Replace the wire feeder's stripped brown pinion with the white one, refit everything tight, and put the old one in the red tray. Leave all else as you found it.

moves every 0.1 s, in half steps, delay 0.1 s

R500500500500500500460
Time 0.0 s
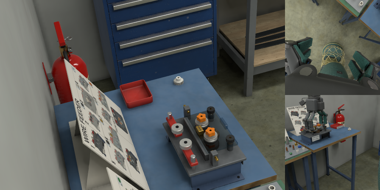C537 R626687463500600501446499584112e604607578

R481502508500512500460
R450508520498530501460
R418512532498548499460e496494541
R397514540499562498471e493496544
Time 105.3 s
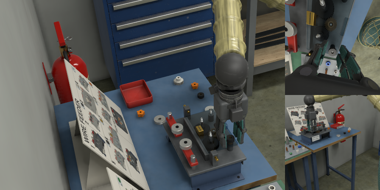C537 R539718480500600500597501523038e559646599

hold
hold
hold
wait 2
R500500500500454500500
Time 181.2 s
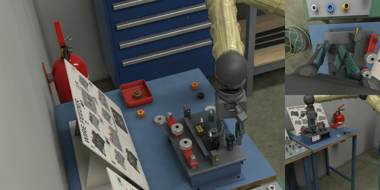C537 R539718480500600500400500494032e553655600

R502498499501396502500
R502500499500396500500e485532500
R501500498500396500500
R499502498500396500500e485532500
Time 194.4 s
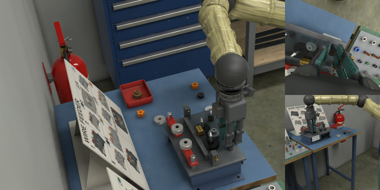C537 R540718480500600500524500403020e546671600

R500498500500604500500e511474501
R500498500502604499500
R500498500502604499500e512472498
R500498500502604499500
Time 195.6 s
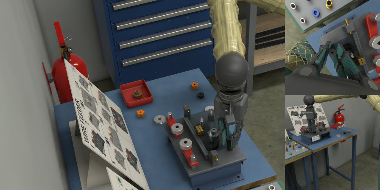C537 R539718480500600500416500554020e556651599

R502498501499610498500e525462492
R502498501499610498500
R502498501499610498500e528462487
R502498499499608498500
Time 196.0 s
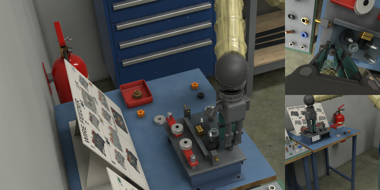C537 R539719480500600500482500598020e561642597

R502498499499610498500e535458483
R502498499500614500500e538458480
R502498499500614500500
R502498499500612500500e544454474
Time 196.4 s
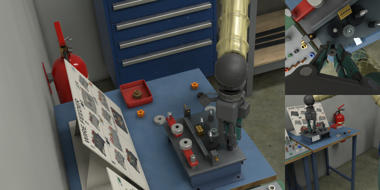C537 R539719480500600500561500579020e569633594

R502498499500578500500
R502498499500534500500
hold
hold
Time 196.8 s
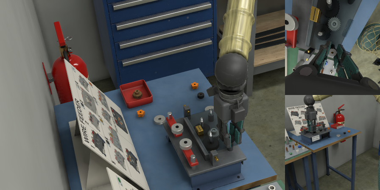C537 R539719480500600500594500534020e575626590

R501498498500452500511e478522511
R501498498500404500500
R502496499500386500500e453548525
R501498502502386499500
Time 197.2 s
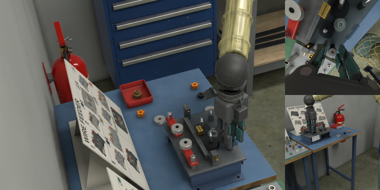C537 R539719480500600500577500563032e572630592

R500502500500388500500e458548519
R499502498500390500500e462548518
R500500500500390500500
R500500500500392500500e470542511
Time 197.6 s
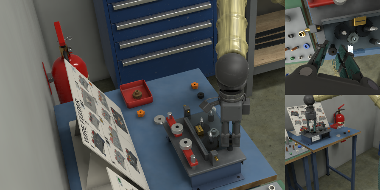C537 R539718480500600500504500600032e563640597

R502500499500392500500e470544511
R500502500500390500500
R500502500500392500500e475538506
R502500499500392500500e475540506
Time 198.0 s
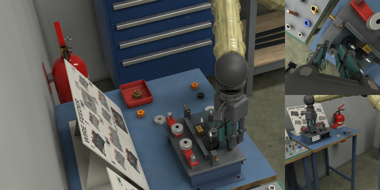C537 R539718480500600500430500571032e557649599

R500500500500390500500e478538505
R500500500501392502500e482536503
R502500499501392502500
R502500499500394500500e484532501
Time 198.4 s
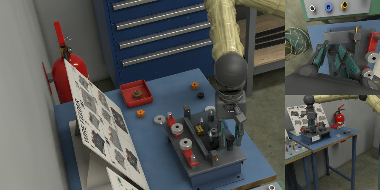C537 R539718480500600500400500498032e552657600

R502500499500394500500
R500502500500396500500e484532501
R502500499500396500500
R499500498500396500500e487530500
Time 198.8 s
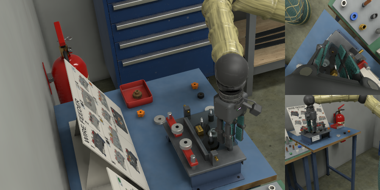C537 R540718480500600500431500427032e549663600

R500500500500396500500
R500500500500396500500e487532500
R502498499500396500500
R502500499500396500500e489528499
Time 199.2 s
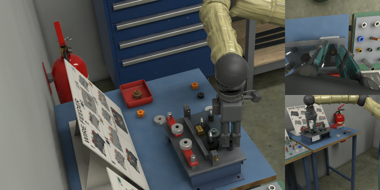C537 R539718480500600500502500400032e546669600

R502500499500396500500
R500502500500396500500e491524499
R500500500500428500468
R499500498500508500500
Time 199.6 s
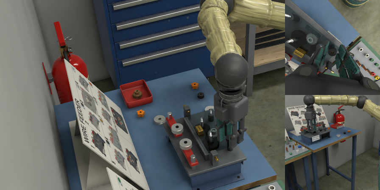C537 R540718480500600500572500430032e544675600

R501500498500574500500e506484500
R500500500500602500500e507482502
R500500500500606500500
R500500500500604500500e509476501
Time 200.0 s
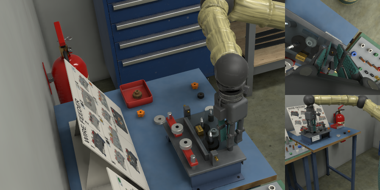C537 R540718480500600500544500410020e545673600

R500500500500604500500
R500500500500604500500e511474501
R500500500502604499500e510476499
R501500502502606499500
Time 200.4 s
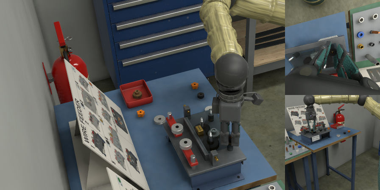C537 R539718480500600500468500405020e547667600

R501500502502604499500e513470500
R501500502502604499500
R501500502502606499500e516470497
R501500502502608499500e516472497
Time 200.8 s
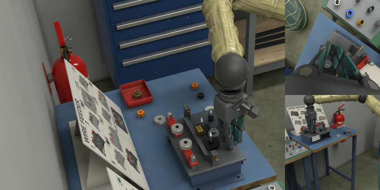C537 R539718480500600499411500455020e550660600

R502498501502608499500
R502498501502610499500e519464494
R502498501502610499500
R501498502501610498500e521466494
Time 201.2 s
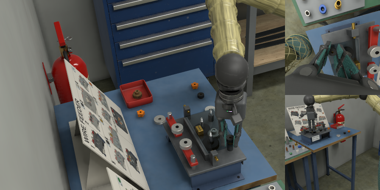C537 R539719480500600500406500534020e554653600

R502498501499610498500
R502498501499608498500e524462490
R502498501502608499500e524464490
R502498499501610498500
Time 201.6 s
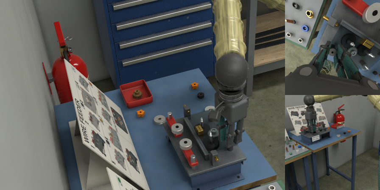C537 R539719480500600500460500592020e559645598

R502498499499610498500e531458486
R502498499500610500500
R502498499502612499500e538456480
R500498500502592499500
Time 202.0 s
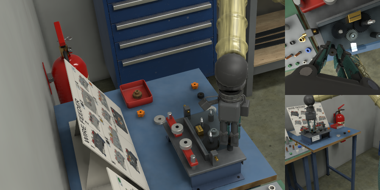C537 R539719480500600499540500592020e566636595

R500500500500480500500
hold
hold
hold
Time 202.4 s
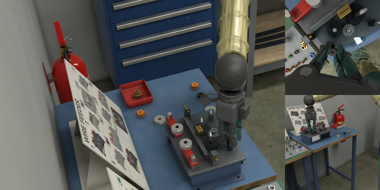C537 R539719480500600500552500585020e568634594

hold
R502498499498498501512
hold
R500498500
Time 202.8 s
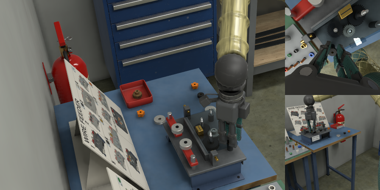C537 R539719480500600500551500586024e567634594

hold
hold
hold
hold
